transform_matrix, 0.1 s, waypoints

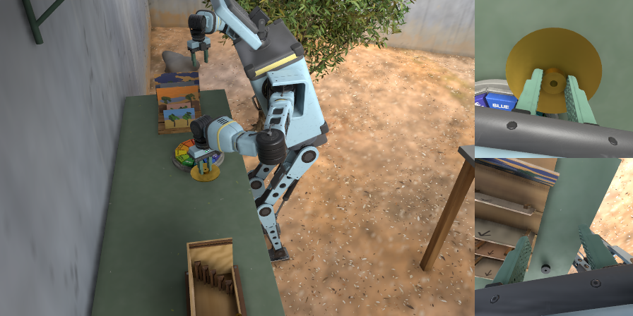R 331 -336 237, 0 0 -100, -87 -49 1, 62. L 379 344 70, 1 0 -100, 89 46 1, 29. Base. Camera 437 1589 1071, -12 -79 -61, -99 16 -1
right matrix: 0.486 -0.874 -0.004 0.331 -0.874 -0.486 -0.005 -0.336 0.002 0.006 -1.000 0.237; gripper: 0.062
left matrix: -0.464 0.886 0.010 0.379 0.886 0.464 0.004 0.344 -0.001 0.010 -1.000 0.070; gripper: 0.029
base: 0.000 0.000 0.000

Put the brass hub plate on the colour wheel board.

right matrix: 0.486 -0.874 -0.004 0.331 -0.874 -0.486 -0.004 -0.336 0.001 0.005 -1.000 0.236
left matrix: -0.452 0.892 0.007 0.390 0.892 0.452 -0.002 0.238 -0.005 0.006 -1.000 0.094; gripper: 0.018
base: 0.000 -0.001 0.000
